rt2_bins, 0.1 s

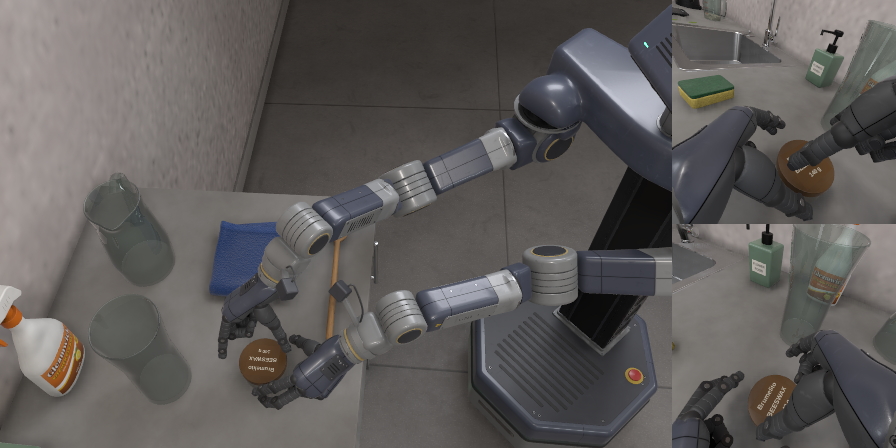R 780 -219 1000, 24 38 -89, 82 -57 -2, 64, tips 15 -7 124, 15 101 125, 6 44 74, -10 40 66, -22 39 59. L 761 -183 962, 37 -70 -61, -91 -42 -8, 96, tips 15 10 124, 24 -104 125, 6 -104 125, -10 -40 66, -21 -39 60. Camera 891 246 1969, -32 -48 -82, -78 62 -7

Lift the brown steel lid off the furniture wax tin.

0 129 128 125 128 128 127 85 128 128 128 128 128 128 128 128 128 128 128 128 128 128 128 130 124 122 127 126 127 0 128 128 128 128 128 128 128 128 128 128 128 128 128 128 128
